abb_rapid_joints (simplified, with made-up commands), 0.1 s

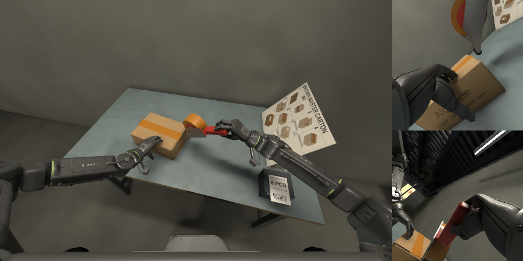R joints 24 50 -46 101 -8 32 60, 491 -85 273, 37 81 -44, 18 40 90, 16, tips 9 22 104, 18 51 105, -1 50 105, -8 36 47, -18 35 43. L joints 61 56 -110 100 -41 -30 120, 525 196 92, 41 -18 -90, -82 37 -44, 81, tips 13 10 103, 18 -87 105, 3 -90 105, -11 -90 102, -23 -88 85. Torso joints 800. Base. Head 0 50. Camera 130 0 706, 64 0 -77, 0 -100 0
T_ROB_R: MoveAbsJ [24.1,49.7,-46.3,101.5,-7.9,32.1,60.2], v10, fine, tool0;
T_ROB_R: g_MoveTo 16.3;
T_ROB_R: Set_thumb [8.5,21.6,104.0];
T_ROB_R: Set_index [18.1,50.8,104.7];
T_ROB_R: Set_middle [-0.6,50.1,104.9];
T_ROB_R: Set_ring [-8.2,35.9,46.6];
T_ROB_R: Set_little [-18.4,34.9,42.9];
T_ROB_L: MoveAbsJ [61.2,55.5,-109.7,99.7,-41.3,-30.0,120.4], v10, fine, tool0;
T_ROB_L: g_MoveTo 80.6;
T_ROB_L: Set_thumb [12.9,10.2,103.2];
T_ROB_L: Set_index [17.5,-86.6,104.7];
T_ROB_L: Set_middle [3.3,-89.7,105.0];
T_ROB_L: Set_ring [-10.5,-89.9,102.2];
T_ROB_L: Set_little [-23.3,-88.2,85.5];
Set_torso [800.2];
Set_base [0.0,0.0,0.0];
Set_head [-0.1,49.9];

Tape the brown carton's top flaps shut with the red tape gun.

T_ROB_R: MoveAbsJ [23.7,49.3,-45.8,101.2,-7.7,32.7,59.6], v20, fine, tool0;
T_ROB_R: g_MoveTo 1.0;
T_ROB_R: Set_thumb [13.6,60.9,84.5];
T_ROB_R: Set_index [16.7,32.2,96.0];
T_ROB_R: Set_middle [4.2,34.2,96.4];
T_ROB_R: Set_ring [-8.2,35.8,46.9];
T_ROB_R: Set_little [-18.1,34.9,43.0];
T_ROB_L: MoveAbsJ [61.6,55.0,-110.6,99.1,-39.7,-29.1,119.5], v40, fine, tool0;
T_ROB_L: g_MoveTo 70.7;
T_ROB_L: Set_thumb [12.9,10.3,103.2];
T_ROB_L: Set_index [17.5,-75.1,106.8];
T_ROB_L: Set_middle [4.3,-80.6,107.1];
T_ROB_L: Set_ring [-10.6,-90.4,102.5];
T_ROB_L: Set_little [-23.3,-88.4,85.8];
Set_base [0.0,0.1,0.0];
